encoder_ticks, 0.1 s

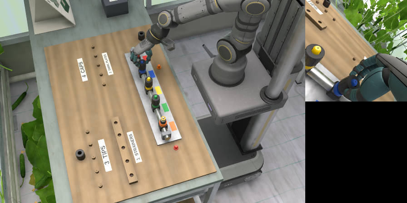R joints 67 -15 39 138 54 29 -66, 393 -98 107, 0 1 -100, 100 -6 0, 22, tips 12 21 104, 20 56 105, 4 56 105. Torso joints 511. Base. Camera 626 767 1135, -17 -54 -82, -95 30 0
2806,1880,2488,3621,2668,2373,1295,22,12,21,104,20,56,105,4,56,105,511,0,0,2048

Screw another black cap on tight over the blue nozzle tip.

3029,1621,2791,3634,2590,2364,1890,8,16,35,101,19,49,103,4,49,103,511,0,0,2048
